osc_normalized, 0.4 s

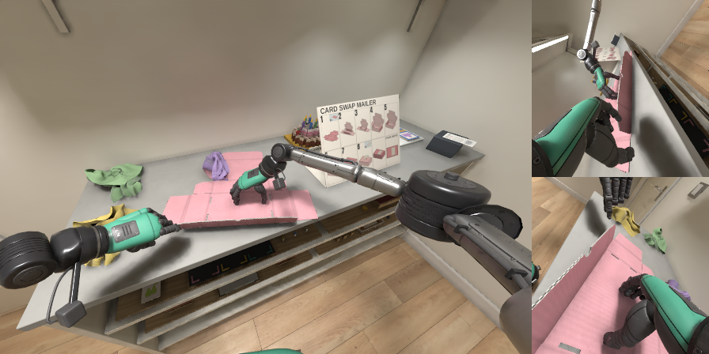R 562 -4 17, 2 0 -100, 10 99 0, 78, tips 15 0 124, 21 93 125, 4 93 125, -12 94 122, -27 95 107. L 420 223 65, 47 -1 -88, -38 90 -22, 34, tips 15 -13 125, 15 -81 125, 6 -44 74, -10 -40 66, -21 -39 59. Base. Head -6 33. Camera 146 -10 489, 75 -8 -66, -10 -99 1

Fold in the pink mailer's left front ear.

[0.000, 0.000, 0.000, 0.000, 0.000, 0.000, -0.78, 0.000, 0.000, 0.000, 0.000, 0.000, 0.000, 0.000, 0.000, 0.000, 0.000, 0.000, 0.000, 0.000, 0.000, 0.000, 0.168, -0.004, -0.067, 0.015, 0.007, 0.013, 0.29, 0.000, 0.000, 0.000, 0.000, 0.000, 0.000, 0.000, 0.000, 0.000, 0.000, 0.000, 0.000, 0.000, 0.000, 0.000, 0.000, 0.000, 0.000, 0.000, 0.000]
